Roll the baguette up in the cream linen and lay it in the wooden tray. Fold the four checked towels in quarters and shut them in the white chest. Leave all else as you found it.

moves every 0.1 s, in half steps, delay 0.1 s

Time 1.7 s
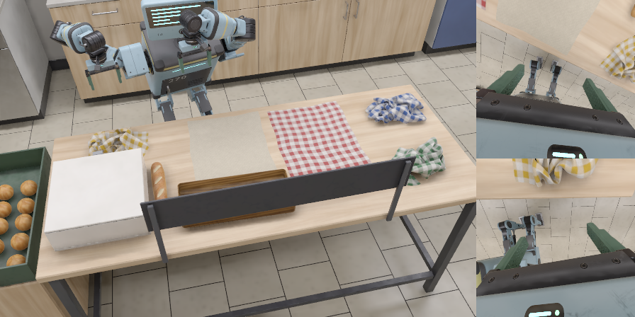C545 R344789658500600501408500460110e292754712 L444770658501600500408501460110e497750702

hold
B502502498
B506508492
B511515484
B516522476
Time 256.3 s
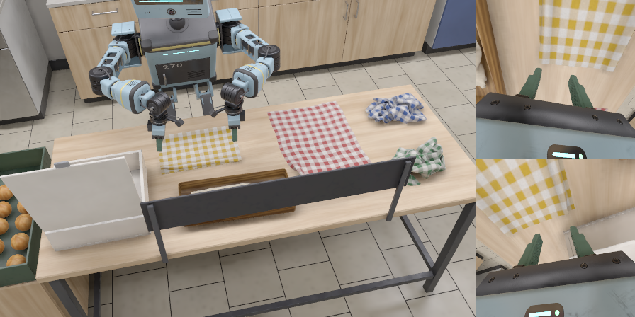C545 R408816590486599498503499400053e350764634 L482816601500600500497500600051e522766668

R515508555500532494500e478500503 L479508487500532500500
R517508561498534492500e476498503 L475508485500534500500e473498486
R516508565498534492500e478500503 L473508485500532500500
R520510567500532494500 L471508484500532500500
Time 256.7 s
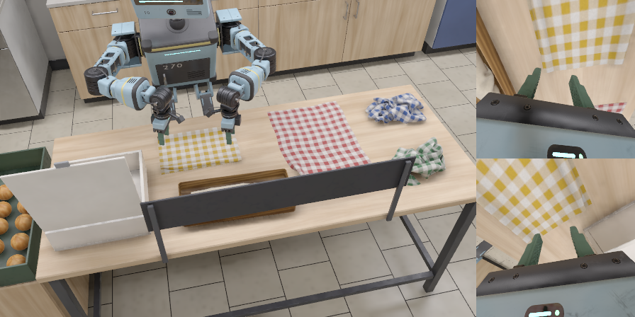C545 R411818602491600499478497402053e345764634 L478818598500600500522500598054e517767665

R523512563500532494503 L471512484500532500500
R523512559500534492500 L471510484500532500500
R523512555500534494500 L469510486500534500503
R524512545500532494500 L468512490500534500500
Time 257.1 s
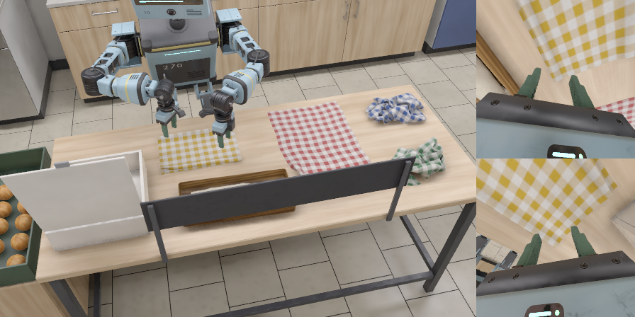C545 R416820616496600500455498411056e342766635 L471820595500600500545500589054e510768662

R526512537500532494500 L472514490498532500500
R526512529498532496500 L472514492498530500500
R529514524498530498500 L470514492500530500500
R531516524498530498500e522498497 L466516492500530500500
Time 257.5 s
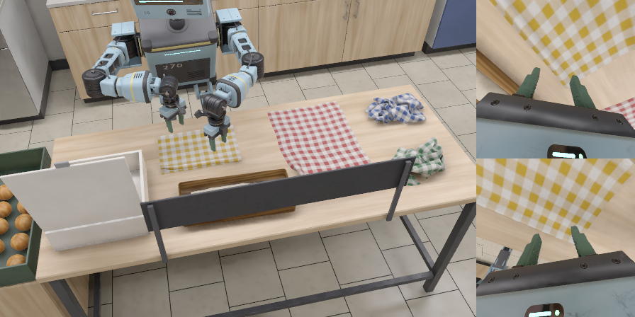C545 R421822624500600499434499425056e343767634 L465823593500600500566500575057e504770660

R533518522498530498500 L464518492500530500500
R535520520498532498500 L462520494500530500500
R537524520498532498500 L462522494500530500500
R535522518498530498500 L464520492500530500500
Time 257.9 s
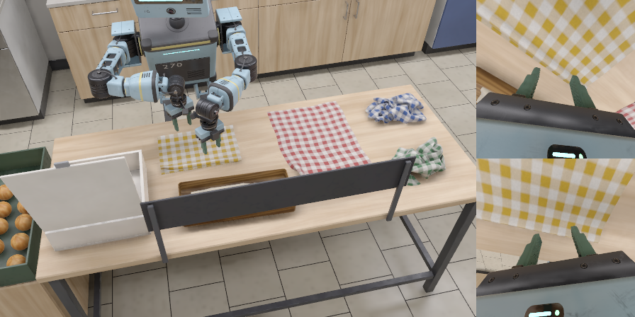C545 R428826629501600498419499442056e350768633 L457826591500600500581500558057e496772658

R531522518498530498500 L466524492500530500500
R527524514496530498500 L470524494500530500500
R523524511496530498500 L476524495498530500500
R518524507498530498500e520506499 L482524495498530500500
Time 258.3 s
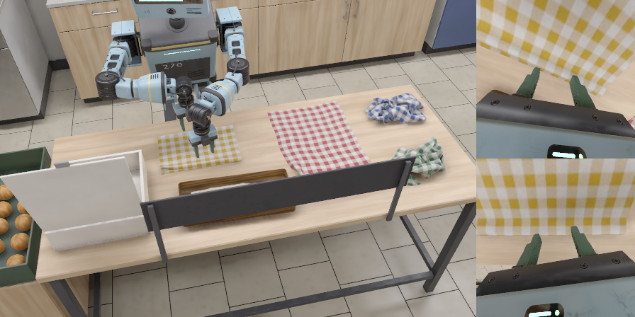C545 R435831633502600495409500459056e356770633 L450831590500600500591500541057e488775657

R512524505498528500500 L488524497500528500500e488508499
R504526502498518500500 L496526500500518500500
R502526500 L500526498
R500526500 L500528500
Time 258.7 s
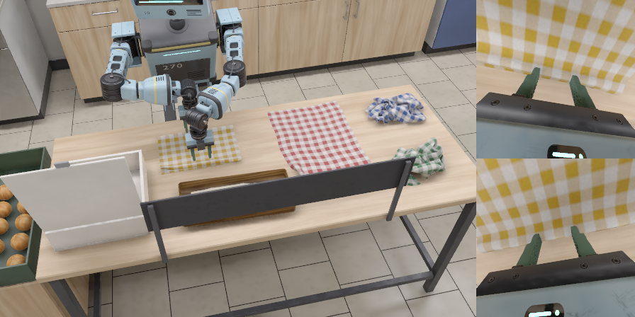C545 R438837634501600493402500481056e360772633 L447837590500600500598500520057e485777657

R500522500 L500520500
L500510500
L500504500500500500497
R500502502
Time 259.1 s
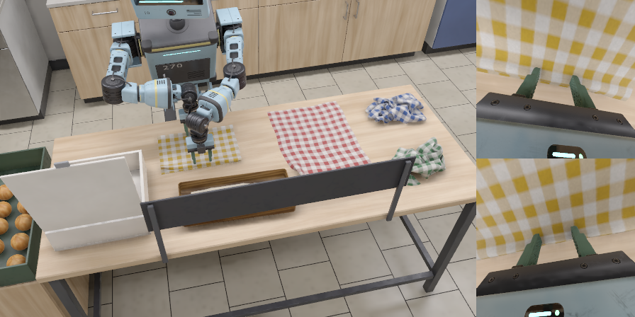C545 R438841634501600493402500481056e360775632 L447841589500600500598500519057e485780657

hold
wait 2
R502504500 L498502500
R504506500 L496504500500500500503
R506508502 L496506500
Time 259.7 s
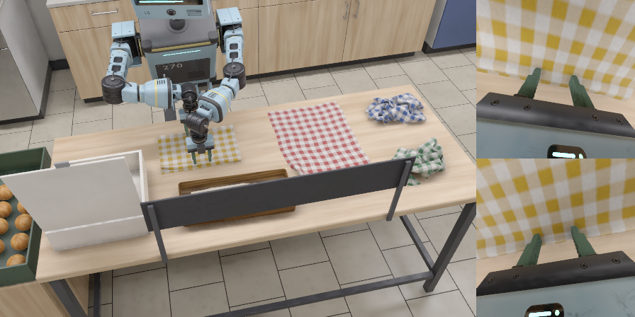C545 R438841634501600493402500481056e360775633 L447841589500600500598500519054e485780657

R506512502 L496508498
R502512500 L498510498500500500497
R500510500 L498508500
R498508500 L500506500500500500490
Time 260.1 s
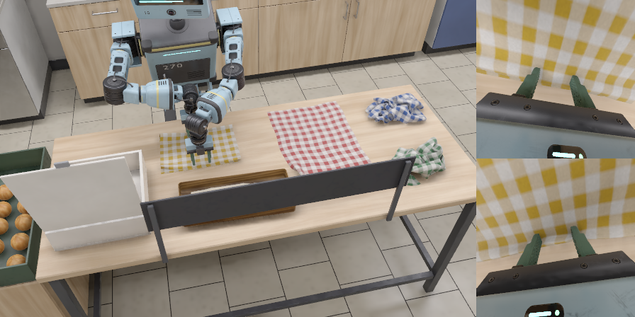C545 R439843634501600493402500481056e361776633 L446843589500600500598500519057e483781657

hold
L502504500500500500509
hold
hold
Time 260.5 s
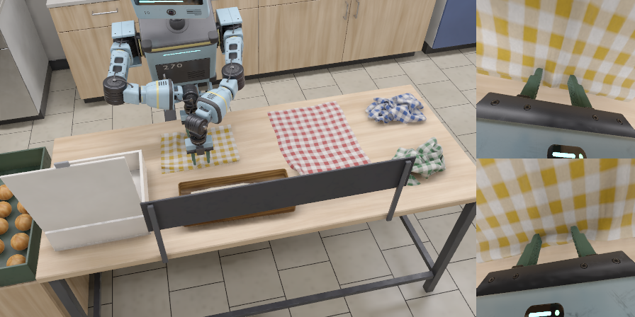C545 R439843634501600493402500481056e361776633 L446843589500600499598500519055e484781657

hold
hold
R500504500502500500490 L500506498502500500490
R500504502502500500490 L500506498502500500490
R498504502500500500490 L502504498500500500490
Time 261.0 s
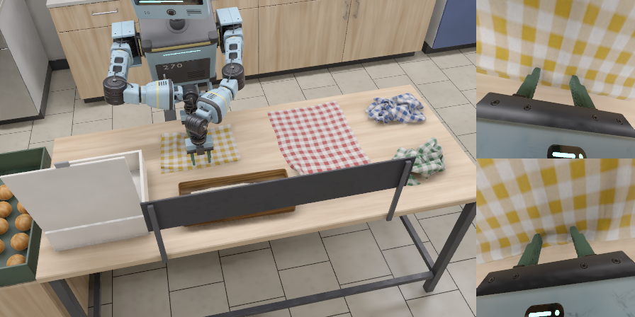C545 R439843634501600493402500481054e361776633 L446843589500600499598500519056e483781657

R500504502500500500490 L502506496500500500490
R500504502
R500504502500500500503 L500506498500500500503
hold
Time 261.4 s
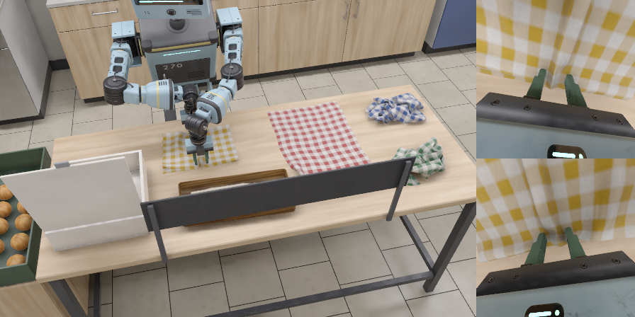C545 R439843635501600493402500481036e361776633 L446843589500600500598500519036e482781657

R500504500502500500490 L502506498500500500490
R498504500502500500490 L502506498500500500490
R498504502500500500490 L502506496500500500490
L502506496500500500490
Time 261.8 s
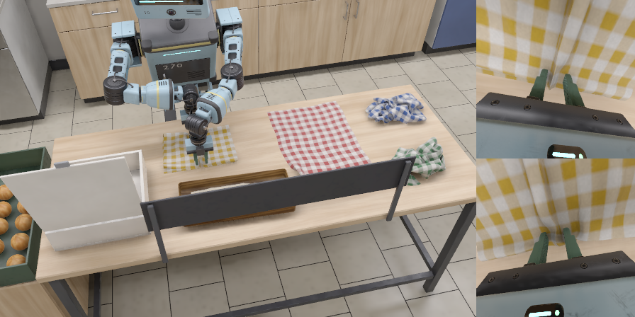C545 R439843635501600493402500481029e361776633 L446843589500600500598500519030e482781657

hold
R500504502 L500506498
R500504502502500500490 L500506496500500500492
R498504504
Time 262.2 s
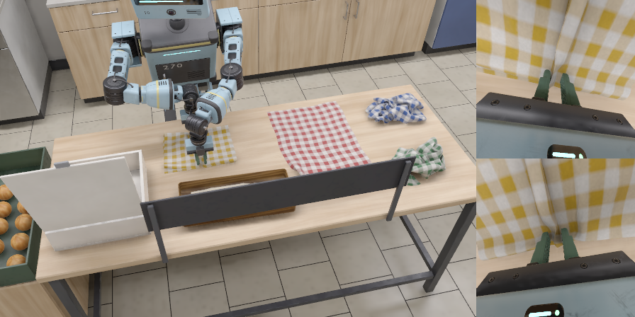C545 R439843635501600492402500481023e361776633 L446843589500600500598500519020e482781657

hold
L502506498
R500504502500500500493 L502506496500498500493
R498504502500500500493 L502506496500498500493
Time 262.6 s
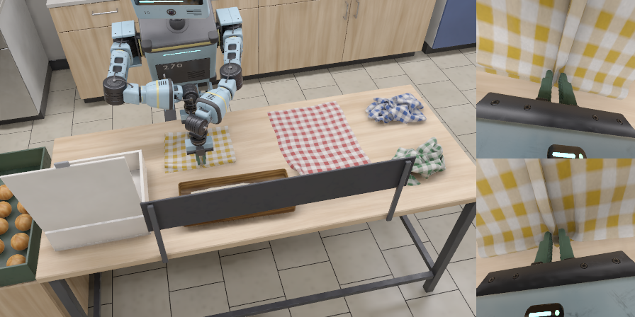C545 R439843636501600493402500481013e361776633 L446843588500600500598500519013e481781657

L502506496500500500500
R500504502
hold
hold
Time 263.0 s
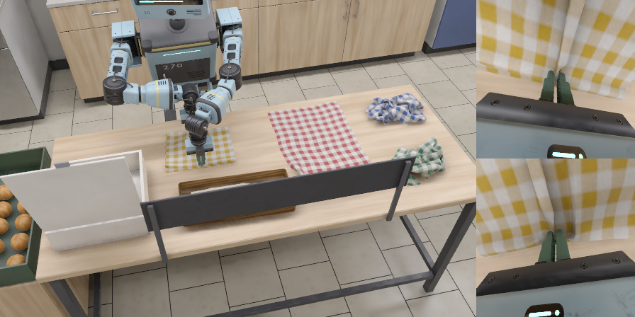C545 R439843636501600492402500481005e361776633 L446843588500600500598500519007e480781657

R500502502 L502502498
R500498502 L504500498
R500492502 L504494496
R500486502 L502486498
R498478502 L502476498
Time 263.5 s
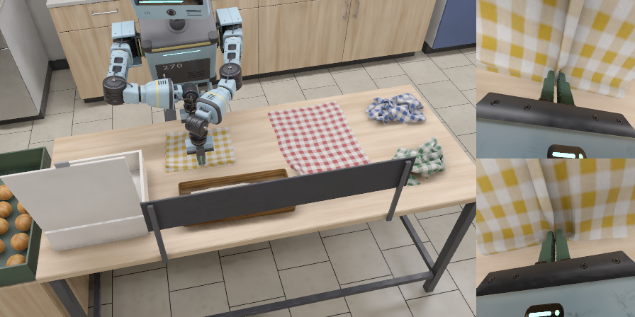C545 R439842636501600492402500481005e361776633 L446842588500600500598500519007e481781657

R498468502e494478500 L502466498
R498458504e494474500 L502458500
R498450504e498468502 L502448500
R498446504 L504442500
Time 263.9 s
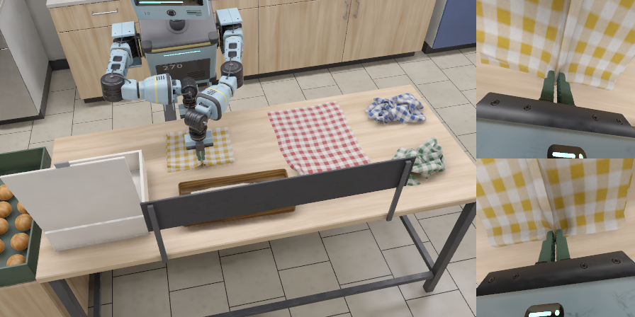C545 R438834636501600493402500481005e360772633 L446835588500600500598500519007e482778657

R498444504 L504440500
R496446504502496500500 L504446502500496500500
R496444504502494500500 L504444502498494500500
R494442506502494500500 L504440502498494500500
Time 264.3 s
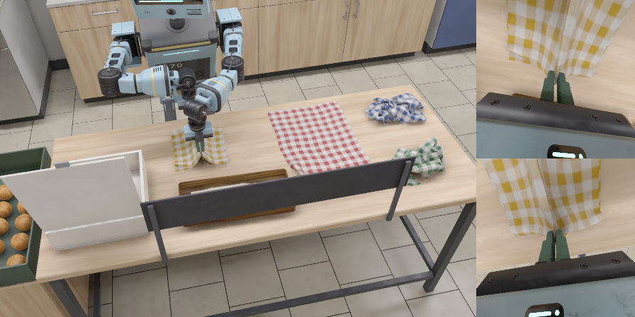C545 R438824636502600493402500480005e359765633 L447824589500600501598500520007e483771657

R492440506500494500500 L506438504500492500500
R492442506500492500500 L506438504500492500500e502464504
R490444505500492500500e492466508 L506440504498492500500e506462506
R488448505500494500500 L508446506498492500500
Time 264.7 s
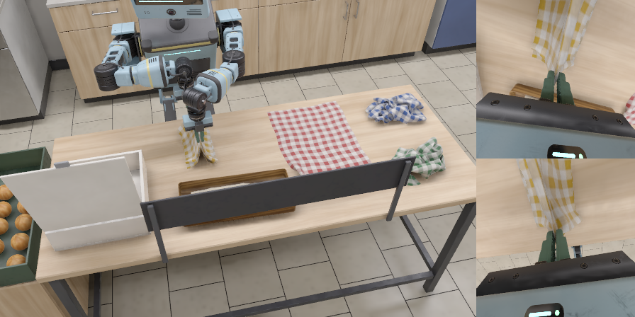C545 R436810637502600493403500474005e357760634 L447810590500600500597500525007e485765658

R488452503500492502500 L510450507500490500500
R486458497500482504500 L512454505498482502500
R482462493498472506500 L514460507496472506500
R479466489498468508500 L518464509496466508500
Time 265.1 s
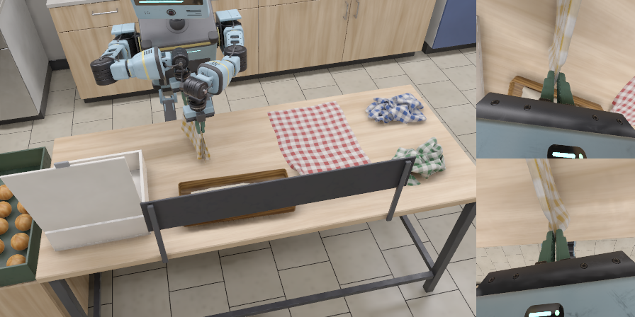C545 R433800637502600492407499464005e355754635 L449800592499600499593502536007e487759659

R475468485496466508500 L521466511498466508500
R471468478496466506500 L521466511498466508500
R469470476496466506500 L521468513496466508500e547482513
R469472474496466508500 L523472513496466508500e545480512
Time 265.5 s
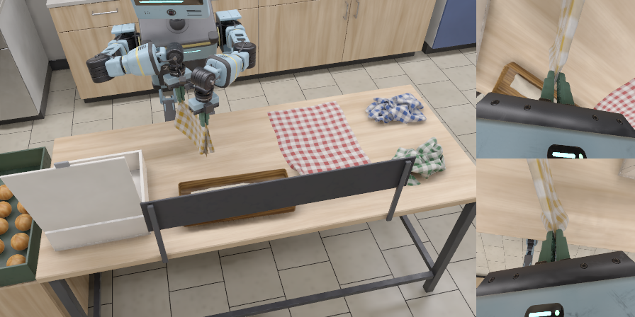C545 R427792633499599489419493442005e352751636 L453792594493600496581508558007e496756660

R469472472496468508500e476486507 L523474513498466508500
R470474470496468508500e473476511 L521474513498466508500
R470476470496466508500e471470514 L515474513498466506500
R470478470496466508500e473478513 L513476513498466506500
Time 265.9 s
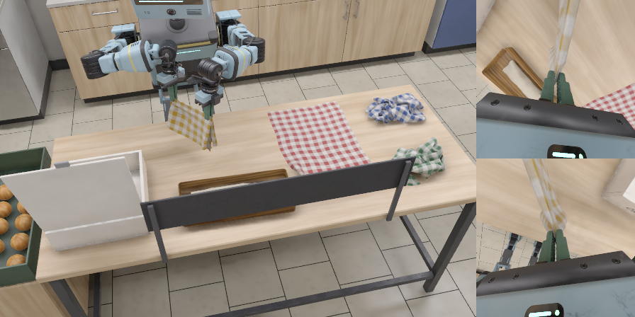C545 R421787627497599485437487424005e347748638 L458787597489599491563514576007e506752664

R471478472496468506500 L509478511496466506500
R474478469494468506500 L506478508494468506500
R476480465492470506500 L502478508492468502500
R476478459490470503500 L499478510490468499500
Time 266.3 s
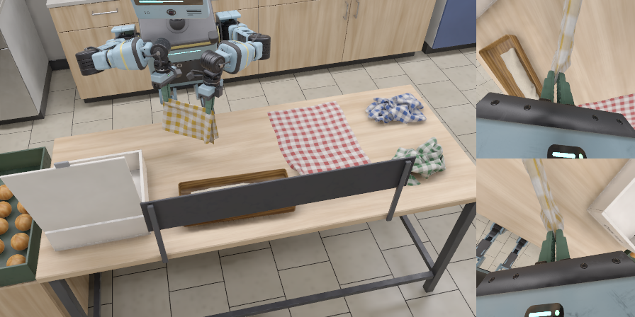C545 R416782620498598480458481411005e342745640 L458782600487598485542519589007e511750667

R474478455490470501500 L495478512490468499500
R477478451490470501500 L493476514490468501500
R479480449490470503500 L491478514490470501500
R481480449490470503500 L493480514490470499500
